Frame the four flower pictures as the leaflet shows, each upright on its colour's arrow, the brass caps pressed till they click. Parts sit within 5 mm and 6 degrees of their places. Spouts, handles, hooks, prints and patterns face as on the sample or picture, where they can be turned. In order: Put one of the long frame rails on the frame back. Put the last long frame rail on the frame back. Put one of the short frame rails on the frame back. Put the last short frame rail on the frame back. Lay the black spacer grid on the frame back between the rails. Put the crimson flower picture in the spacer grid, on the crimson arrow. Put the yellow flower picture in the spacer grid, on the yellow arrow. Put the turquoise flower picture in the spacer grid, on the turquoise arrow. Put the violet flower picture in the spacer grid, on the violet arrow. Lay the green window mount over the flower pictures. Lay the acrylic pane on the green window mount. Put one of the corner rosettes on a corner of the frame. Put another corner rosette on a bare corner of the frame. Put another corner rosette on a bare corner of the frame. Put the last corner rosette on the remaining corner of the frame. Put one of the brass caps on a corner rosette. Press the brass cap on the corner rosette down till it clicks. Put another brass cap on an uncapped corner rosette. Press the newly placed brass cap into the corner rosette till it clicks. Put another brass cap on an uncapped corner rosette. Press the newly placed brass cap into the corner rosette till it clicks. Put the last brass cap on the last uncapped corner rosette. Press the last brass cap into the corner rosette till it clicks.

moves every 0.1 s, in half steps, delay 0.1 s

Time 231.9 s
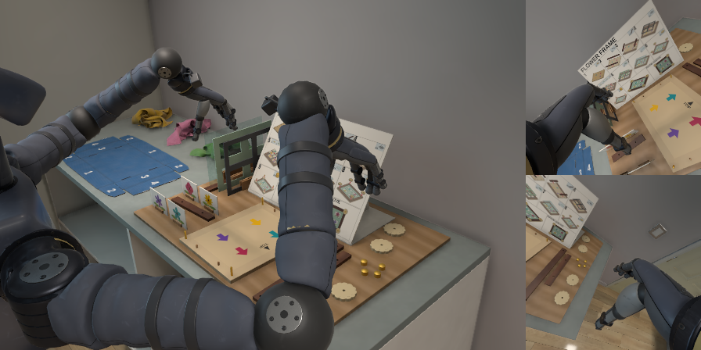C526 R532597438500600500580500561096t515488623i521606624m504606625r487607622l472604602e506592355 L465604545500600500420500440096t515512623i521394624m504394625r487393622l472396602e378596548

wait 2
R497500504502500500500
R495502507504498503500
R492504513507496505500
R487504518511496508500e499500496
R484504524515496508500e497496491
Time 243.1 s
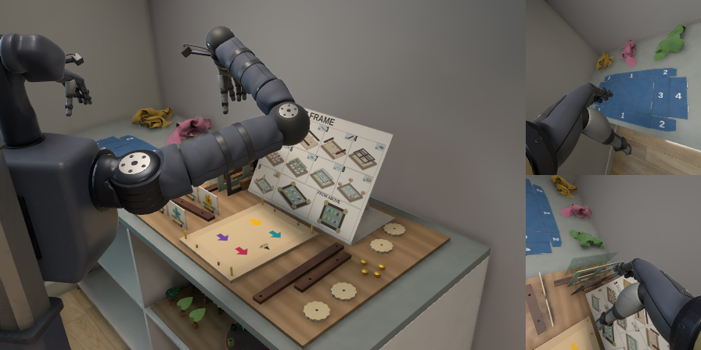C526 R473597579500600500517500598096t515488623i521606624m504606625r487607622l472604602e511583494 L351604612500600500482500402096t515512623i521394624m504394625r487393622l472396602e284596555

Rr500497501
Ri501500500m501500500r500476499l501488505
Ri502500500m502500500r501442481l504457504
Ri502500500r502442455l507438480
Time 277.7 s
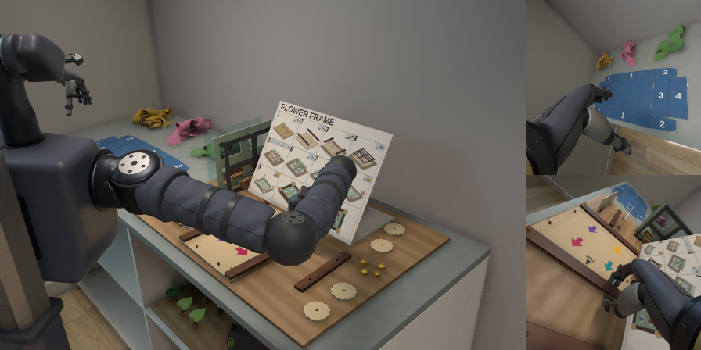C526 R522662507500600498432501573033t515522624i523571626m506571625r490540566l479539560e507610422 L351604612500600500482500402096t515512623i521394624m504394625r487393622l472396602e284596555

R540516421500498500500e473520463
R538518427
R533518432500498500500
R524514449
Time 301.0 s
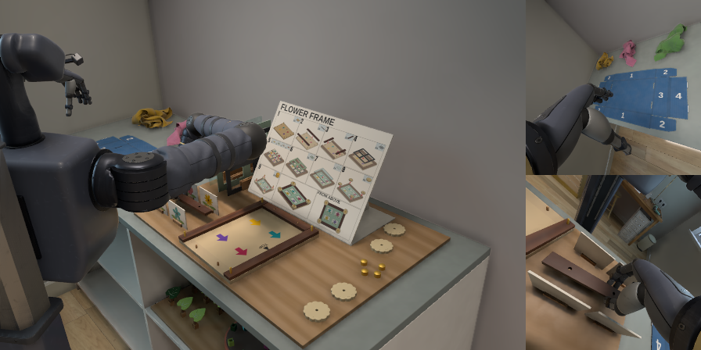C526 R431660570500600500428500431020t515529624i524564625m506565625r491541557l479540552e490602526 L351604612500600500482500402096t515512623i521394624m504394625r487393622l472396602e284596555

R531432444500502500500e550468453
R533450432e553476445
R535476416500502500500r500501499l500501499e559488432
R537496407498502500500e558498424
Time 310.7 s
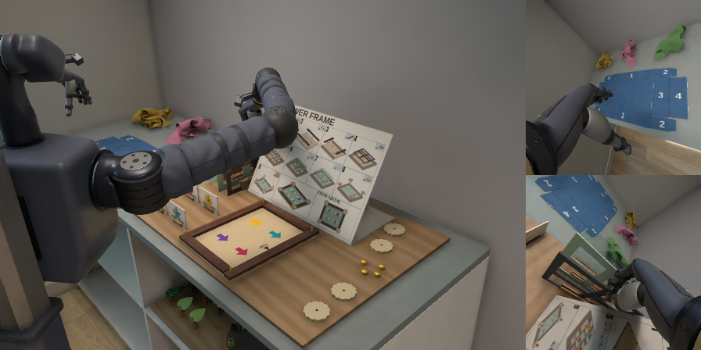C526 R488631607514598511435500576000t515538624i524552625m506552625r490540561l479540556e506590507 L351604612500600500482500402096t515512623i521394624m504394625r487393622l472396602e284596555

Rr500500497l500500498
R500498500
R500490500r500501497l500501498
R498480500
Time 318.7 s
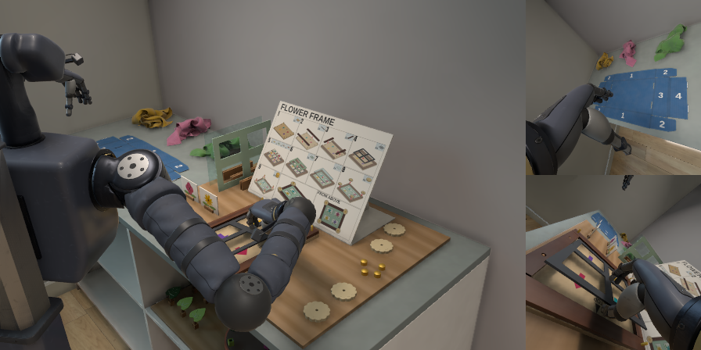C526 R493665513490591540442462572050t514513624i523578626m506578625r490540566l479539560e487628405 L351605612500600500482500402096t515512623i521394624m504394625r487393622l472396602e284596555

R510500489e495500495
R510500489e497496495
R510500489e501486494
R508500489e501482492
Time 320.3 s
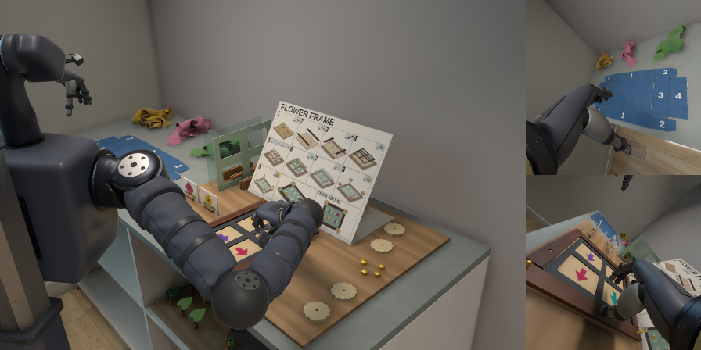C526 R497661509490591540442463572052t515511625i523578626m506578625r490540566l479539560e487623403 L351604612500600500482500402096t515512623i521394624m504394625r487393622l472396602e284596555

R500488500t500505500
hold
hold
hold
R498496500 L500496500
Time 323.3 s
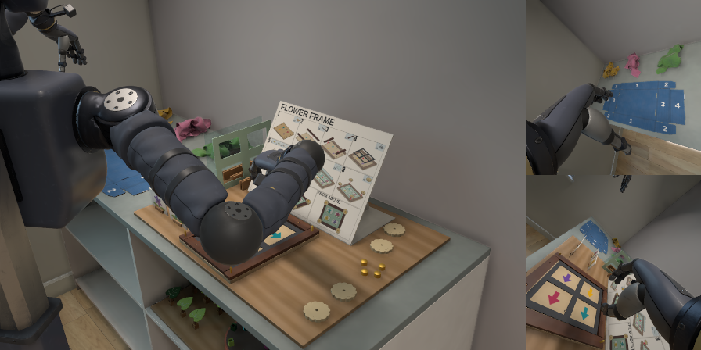C526 R498628504492591540445463575048t515515625i523578626m506578625r490540566l479539560e483590396 L357572613500600500478500402096t515512623i521394624m504394625r487393622l472396602e290564560

R503500496 B500500442
B500500434
R500500498 L502500500 B500500428
B500500424
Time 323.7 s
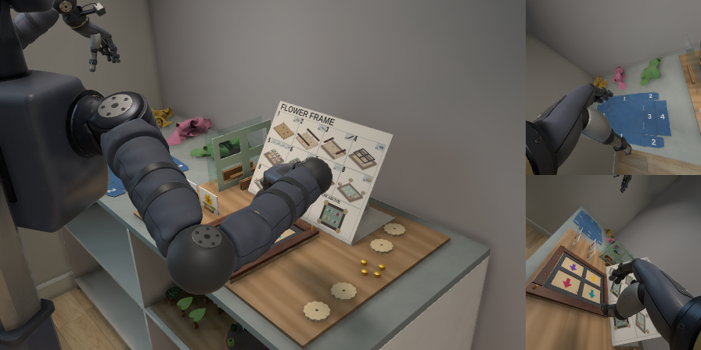C526 R506628478500591541461463584048t515515625i523578626m506578625r490540566l479539560e470590377 L390572614500600500459500409096t515512623i521394624m504394625r487393622l472396602e312564575

B500500422
B500500423
B500500425
B500500430
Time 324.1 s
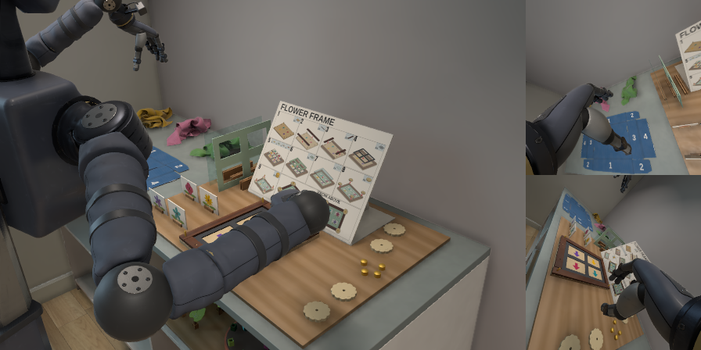C526 R508628452508591540479462590048t515515625i523578626m506578625r490540566l479539560e450591359 L422572608500600500441500419096t515512623i521394624m504394625r487393622l472396602e340564586

B500500437
B500500447
B500500457
L498500502 B500500469
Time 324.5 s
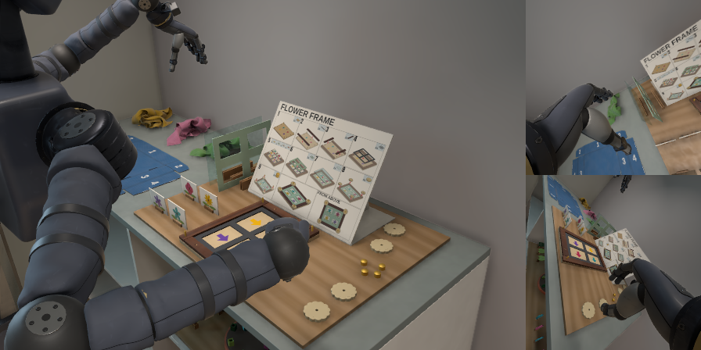C526 R505628429515591538495462593048t515515625i523578626m506578625r490540566l479539560e433591348 L448572598500600500428500431096t515512623i521394624m504394625r487393622l472396602e362564591

R500498502 L496500501 B500500482
L495500503
R499500504 L495500503
hold
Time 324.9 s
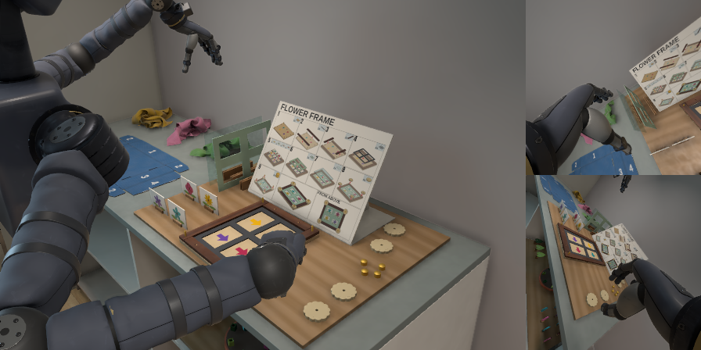C526 R504628423517591537500462593048t515515625i523578626m506578625r490540566l479539560e430591346 L454572595500600500425500434096t515512623i521394624m504394625r487393622l472396602e366564591

hold
hold
hold
hold
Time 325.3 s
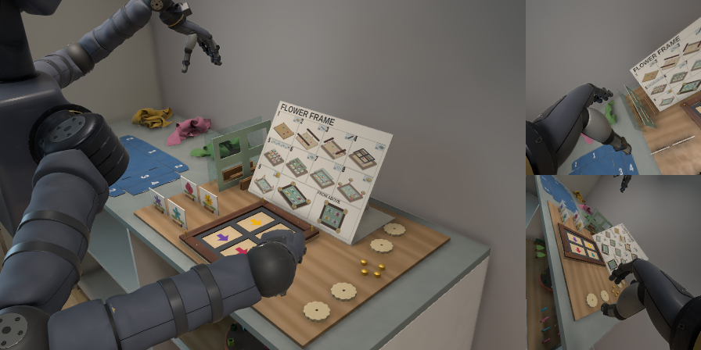C526 R504628424517591537500462593048t515515625i523578626m506578625r490540566l479539560e430590346 L453572595500600500425500434096t515512623i521394624m504394625r487393622l472396602e366564591

Li501500500m501500500r500516501l500505502
Li502500500r500543492l502529507
Li502500500m502500500r502561465l506557491
Lr503545448l507557463
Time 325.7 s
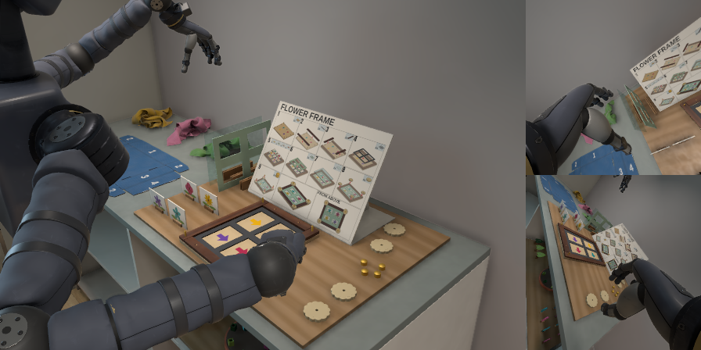C526 R504628424517591537500462593048t515515625i523578626m506578625r490540566l479539560e430590346 L453572595500600500425500434096t515512623i523395624m505394625r487428618l473417609e366564591

Ll504530455
Ll500506469
Ll500498489
L498502500t500498501i500504501m500502500r500500496l501499496
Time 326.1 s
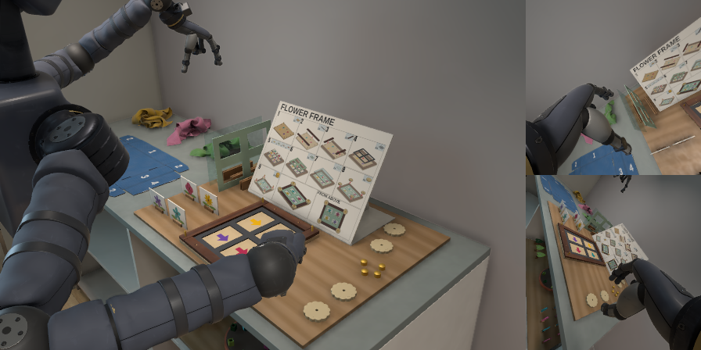C526 R504628424517591537500462593048t515515625i523578626m506578625r490540566l479539560e430590346 L453572595500600500425500434096t515512623i523394624m506394625r490460570l478461562e366564591

L490532496t500489501i500514501m500511500
L479570493t500489501i500514501m500512500
L473596492t500487500i501511500m500512500
L473602492t500488500i501511500m500512500
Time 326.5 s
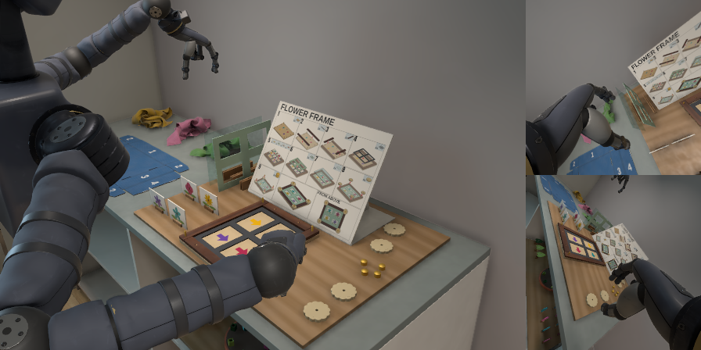C526 R504628424517591537500462593048t515515625i523578626m506578625r490540566l479539560e430590346 L451582594500600500425500434080t515501624i523409626m506405625r490460566l479461560e360570592

L473604492t500487500i500511500m500512500
L473604490t500486500i500511500m500512500
L473602490t500488500i500512500m500512500e448532494
L473602490500502500500t500490500i500512500m500512500
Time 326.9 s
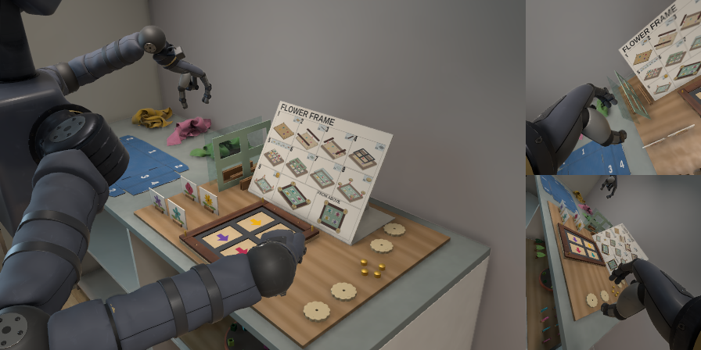C526 R504628424517591537500462593048t515515625i523578626m506578625r490540566l479539560e430591346 L445604592500600500425500434048t515485624i524423626m506420625r490460566l479461560e349579591

L473602492t500491500i500511500m500512500
L473604490t500491500m500505500
L475602490t500497500m500505500
L475602490t500496500m500504500
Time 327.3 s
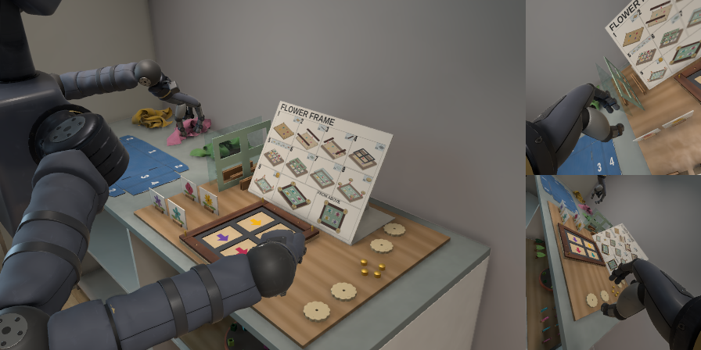C526 R504628424517591537500462593048t515515625i523578626m506578625r490540566l479539560e430591346 L439629590500600500424500435024t515473624i524435626m506433625r490460566l479461560e341587589

L477600490t500498499i500502499m500502499
L479598489t500491498i499505498m500504498r500499498l500500498
L490582486t500499500i500501500m500501500r500500499l500501500e493524491
L500562486t500495499i500502500m500503500r500500499l500500499
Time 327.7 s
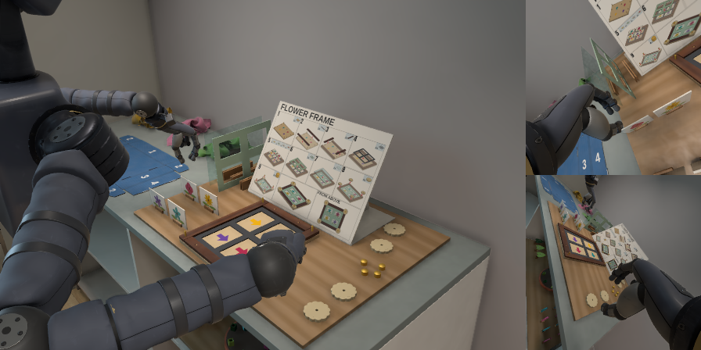C526 R504628424517591537500462593048t515515625i523578626m506578625r490540566l479539560e430591346 L435647588500600500424500435015t515468623i523439624m506437624r490460565l479461559e336593586

L505534491t501491498i499504499m500505499r500500497l500500498
L503512496t500502501i500498501m500499501r500500501l500500501
Li500496501m500497501
L498500500
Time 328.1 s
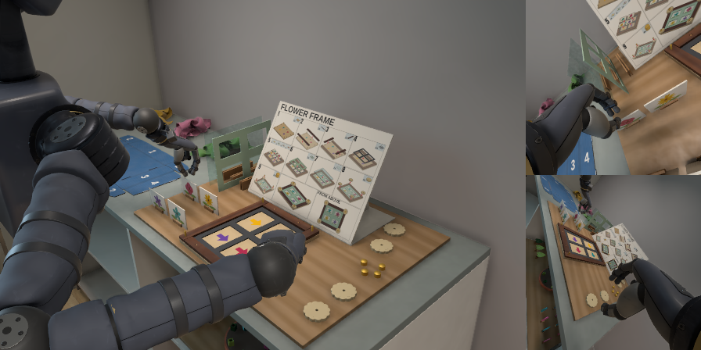C526 R504628424517591537500462593048t515515625i523578626m506578625r490540566l479539560e430591346 L435653586500600500424500435012t516466623i523439625m506439625r490460565l479461559e337595586

Lt500504500i500497500m500497500
L500512500500500498500
L498524502t500502500
L498530502
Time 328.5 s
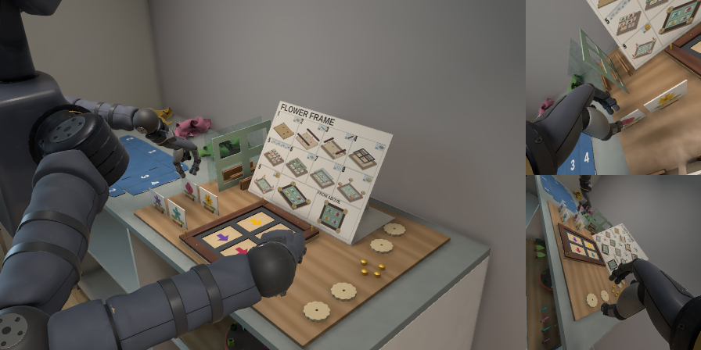C526 R504628424517591537500462593048t515515625i523578626m506578625r490540566l479539560e430591346 L435655586501600500424501435021t515471624i523435625m506435625r490460566l479461560e337596585

L500526502
L500524500
L500524500
L500518500
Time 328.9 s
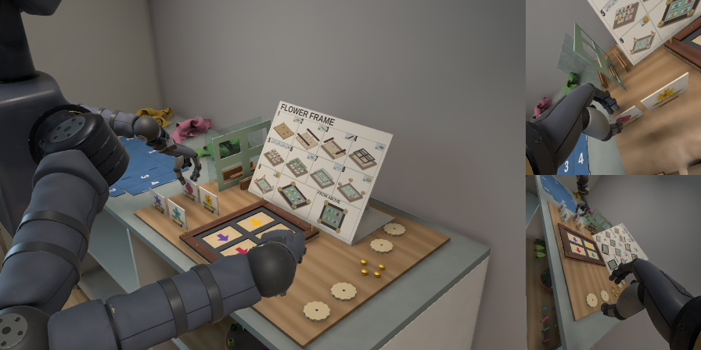C526 R504628424517591537500462593048t515515625i523578626m506578625r490540566l479539560e430591346 L435661586501600500424501435022t515472624i523435626m506435625r490460566l479461560e337598584

L500510500
L498504500
L498502500
hold
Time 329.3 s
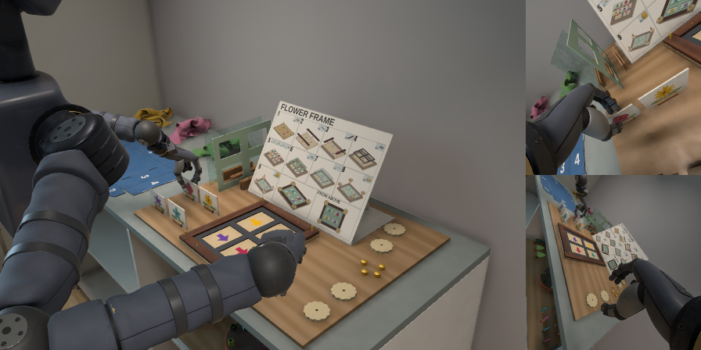C526 R504628424517591537500462593048t515515625i523578626m506578625r490540566l479539560e430591346 L435663586501600500424501435022t515472624i523435626m506435625r490460566l479461560e337599584

Lt500497500i500503500m500502500
Lt500495500i500505500m500505500
Lt500495500i500505500
Lt500496500i500506500m500505500
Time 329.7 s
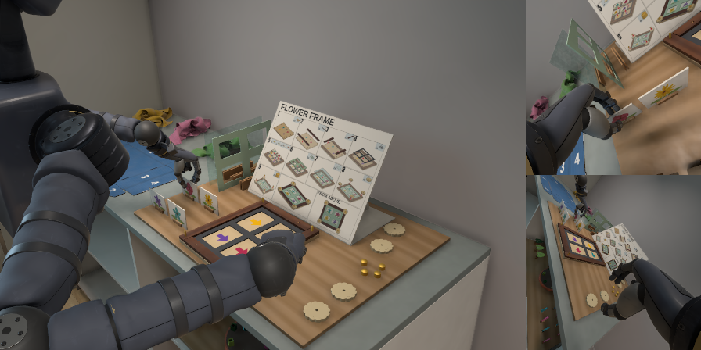C526 R504628424517591537500462593048t515515625i523578626m506578625r490540566l479539560e430591346 L435663586501600500424501435014t515468624i523439626m506439625r490460566l479461560e337599584

Lt500496500i500506500m500505500
Lt500496500i500506500m500505500
Lt500496500i500506500m500505500
Lt500496500i500505500m500505500
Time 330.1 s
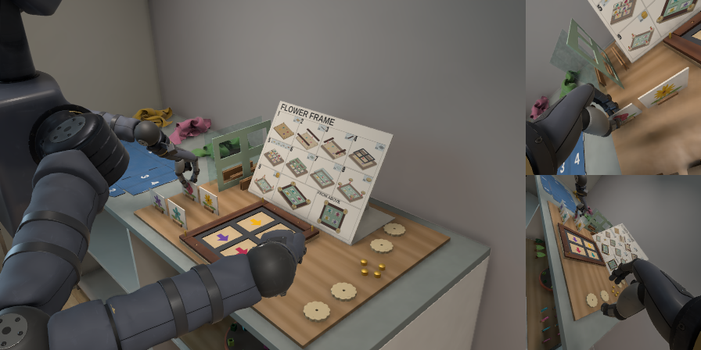C526 R504628424517591537500462593048t515515625i523578626m506578625r490540566l479539560e430591346 L435663586501600500424501435003t515463624i524446626m506445625r490460566l479461560e337599584

Lt500495500m500505500
Lt500498499i500503499m500501499
Lt500493497i499505498m500502498r500500498l500500498
L500494500t501489495i498506497m500504497r500500497l501500497
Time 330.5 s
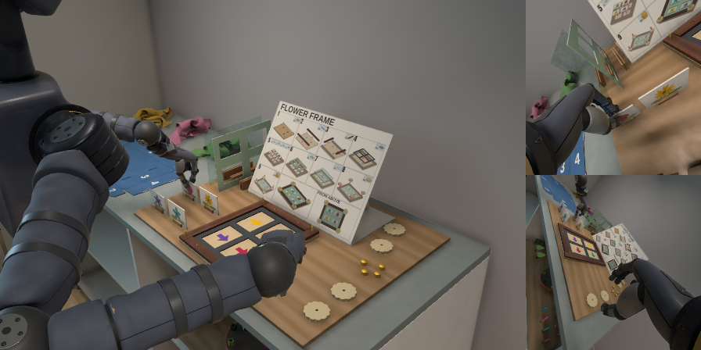C526 R504628424517591537500462593048t515515625i523578626m506578625r490540566l479539560e430591346 L435663586501600500424501435000t515462624i524448626m506447625r490460566l479461559e337599584

L500486500t501488496i498506497r500500497
L500474500500502498500i498507497r500500497l501499497
L498466498r500500497
L485456490500508502500r500500497l500500498
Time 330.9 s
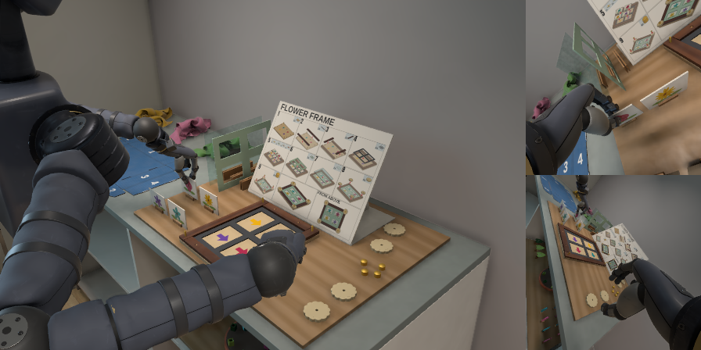C526 R504628424517591537500462593048t515515625i523578626m506578625r490540566l479539560e430591346 L435657586501600500424501436000t515461624i524448625m507447625r491460561l479460555e336597584

L469448481497518504500m499505498r500500497l500500498
L452444472497528506500
L445442465497534506500r500499497l500499498
L458448457495536505500
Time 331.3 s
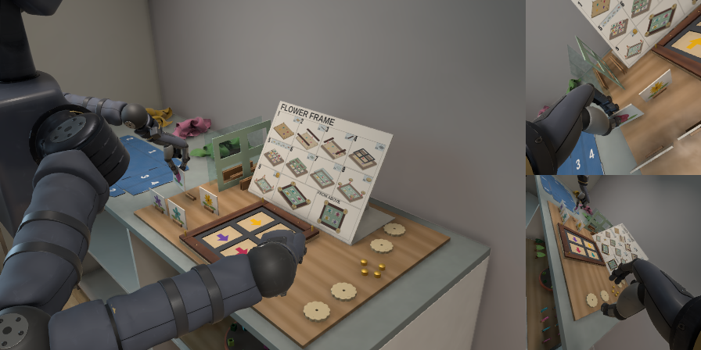C526 R504628424517591537500462593048t515515625i523578626m506578625r490540566l479539560e430591346 L426646581498600499413498450000t515461624i524448625m506447625r491460558l479460553e326588585

L479460450495536507500
L509474443497536508500r499499499l500499499e519488509
L532486436497536508500
L551496429497536508500
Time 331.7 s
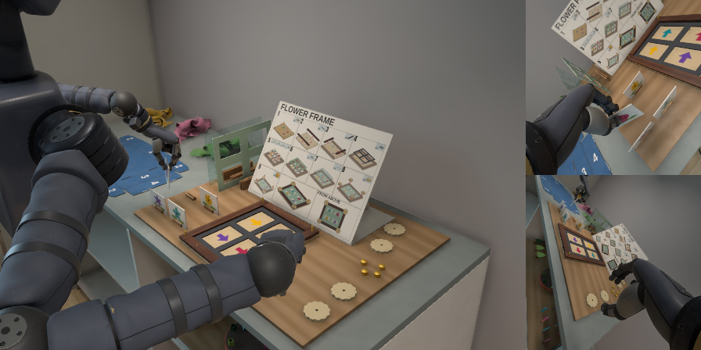C526 R504628424517591537500462593048t515515625i523578626m506578625r490540566l479539560e430590346 L427640567492600498403492478000t515461624i524448625m506447625r490459557l478459552e328585586

L564504427497536508500r500499499l500499499
L570506426499536508500
L570504426501536508500
L570506424501536506500
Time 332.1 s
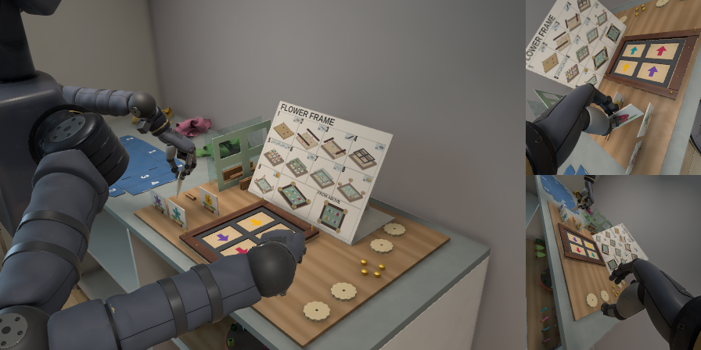C526 R504628424517591537500463593048t515515625i523578626m506578625r490540566l479539560e430590346 L439641553486599500401486501000t515461624i524448625m506447625r490458556l478458551e349592588

L570506424499536506500e608514492
L568506424501536506500
L568504426501536506500
L568506426501536506500
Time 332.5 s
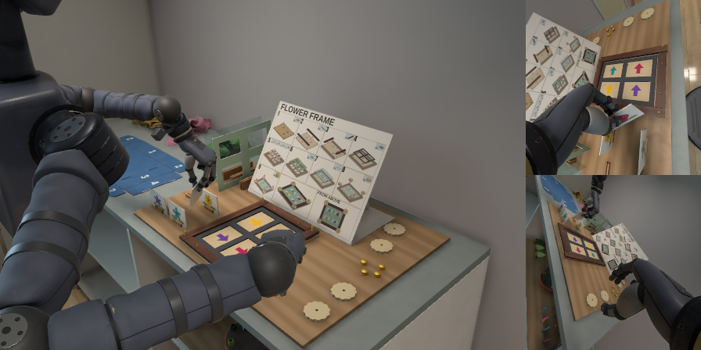C526 R504628424517591537500463593048t515515625i523578626m506578625r490540566l479539560e430590346 L454642537482598505406481528000t515461624i524448625m506447625r490458556l478458551e373594585

L568506426503536507500
L564512429503536507500
L559520434503536507500
L550530441503536505500
